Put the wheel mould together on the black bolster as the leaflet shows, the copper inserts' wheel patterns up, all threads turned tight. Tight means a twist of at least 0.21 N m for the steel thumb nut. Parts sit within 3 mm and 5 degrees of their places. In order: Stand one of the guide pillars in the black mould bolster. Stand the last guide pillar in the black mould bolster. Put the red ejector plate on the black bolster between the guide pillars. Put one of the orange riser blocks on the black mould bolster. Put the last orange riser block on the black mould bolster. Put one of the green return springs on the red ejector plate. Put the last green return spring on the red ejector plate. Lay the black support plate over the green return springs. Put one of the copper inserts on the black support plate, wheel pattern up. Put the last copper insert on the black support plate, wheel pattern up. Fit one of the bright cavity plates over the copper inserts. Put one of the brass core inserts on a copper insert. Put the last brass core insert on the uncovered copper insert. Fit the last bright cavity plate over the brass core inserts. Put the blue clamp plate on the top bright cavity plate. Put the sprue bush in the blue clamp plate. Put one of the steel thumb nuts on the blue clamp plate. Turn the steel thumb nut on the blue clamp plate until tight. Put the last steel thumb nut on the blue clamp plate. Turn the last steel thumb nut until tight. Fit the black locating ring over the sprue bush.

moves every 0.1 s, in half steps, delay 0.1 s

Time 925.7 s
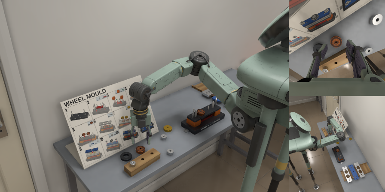C530 R494700494500600500599500515055e561632554

hold
hold
R501512503
R501526503
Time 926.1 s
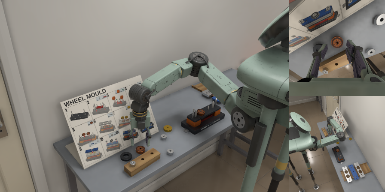C530 R494700494500600500599500515055e561632554

R501536503
R500538500
R501532498
R500524500
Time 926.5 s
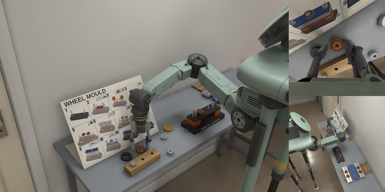C530 R494707494500600500599500515055e561636555

R500512500
hold
hold
R500500500500500500479
hold
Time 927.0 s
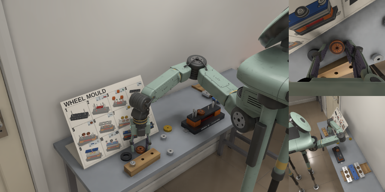C530 R494710494500600500599500515055e560636555

R500502500
hold
hold
hold
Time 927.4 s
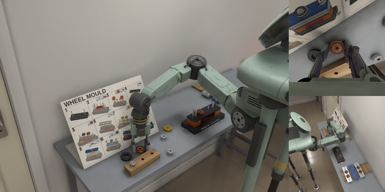C530 R494710494500600500599500515043e560637555

hold
hold
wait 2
R500478500
R506454502500502500500
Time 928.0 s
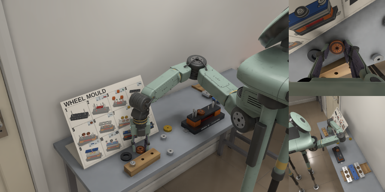C530 R494710494500600500599500515042e561636555

R525434517500510500500
R550430536500518500500
R569436551500524500500e590470530
R582448559500526500500
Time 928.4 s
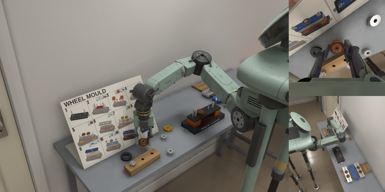C530 R501697499499600500600501507042e573629558

R588460564501528498500
R590464564501530498500
R590466564499532497500
R590466564499532497500e626492506
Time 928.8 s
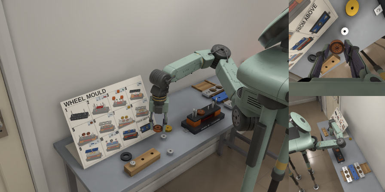C530 R519688511499600500599501487042e598625562

R593466568499534497500e629498498
R590468564501534498500e625498488
R590468564501536498500e625498477
R592468565501536498500e624504470
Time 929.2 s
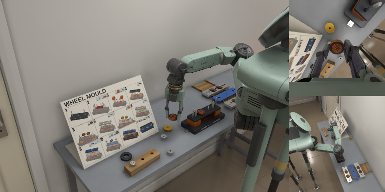C530 R538681525499600500593501463042e625624560

R590468564500534500500
R590468564501532498500
R591466567499532497500
R592466565499532497500
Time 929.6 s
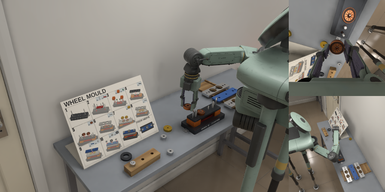C530 R557675538499600500582501442042e648626551

R593470568500530500500e588520446
R590480564500526500500e577520446
R584502562501524498500e571498435
R571528552501520498500e557498442
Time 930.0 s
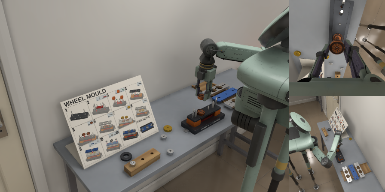C530 R576670551499600499568500426042e665629539

R543552531501512498500e535514469
R517568512
R501564503
R498548499
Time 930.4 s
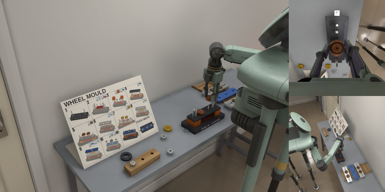C530 R583681557500600499562499422042e670633535

R500524500
hold
hold
hold
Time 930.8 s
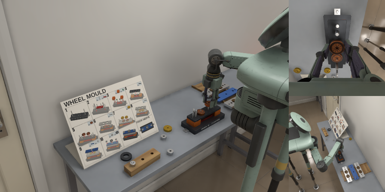C530 R583686557500600500562500422042e671634535

R500502500
R500506500
R500508500
R500510500
R500510500
